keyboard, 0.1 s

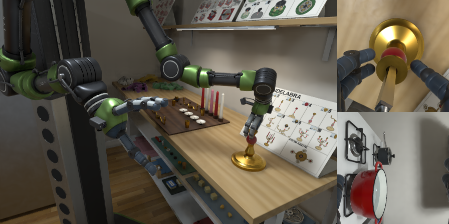R -29 193 364, 81 14 -56, 12 -99 -8, 126, tips 0 -75 146, 12 74 147, -12 74 147. L 348 392 795, -16 99 3, 66 9 75, 46, tips 0 32 146, 12 -31 146, -12 -31 147. Base. Camera 535, 0 36 93, 100 0 0

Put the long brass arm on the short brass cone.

L> z3
